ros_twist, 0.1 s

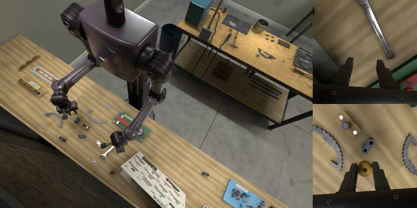R 375 -203 919, 0 0 -100, 79 -61 0, 26. L 375 198 907, 0 0 -100, -71 -71 0, 42. Base. Camera 468 387 1967, -41 -13 -90, -53 84 11

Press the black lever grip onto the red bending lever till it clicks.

right_twist: {linear: {x: 0.000, y: 0.000, z: 0.000}, angular: {x: 0.00, y: 0.00, z: 0.00}}
right_gripper: {position: 0.016}
left_twist: {linear: {x: 0.120, y: -0.003, z: -0.004}, angular: {x: -0.01, y: 0.02, z: 1.40}}
left_gripper: {position: 0.042}
cmd_vel: {linear: {x: 0.000, y: 0.000}, angular: {z: 0.00}}
